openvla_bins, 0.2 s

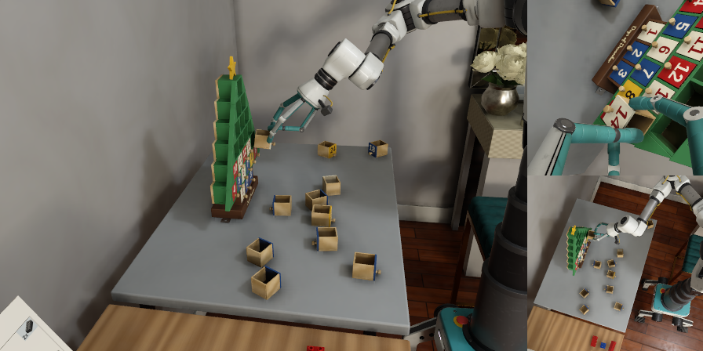R 32 -107 1273, -61 68 40, -79 -56 -25, 44, tips 0 30 179, 25 12 201, -25 13 201. Camera 653, -5 -88 -47

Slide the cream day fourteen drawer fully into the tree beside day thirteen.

126 130 131 127 127 128 43 128 128 128 128 128 128 128 128 128
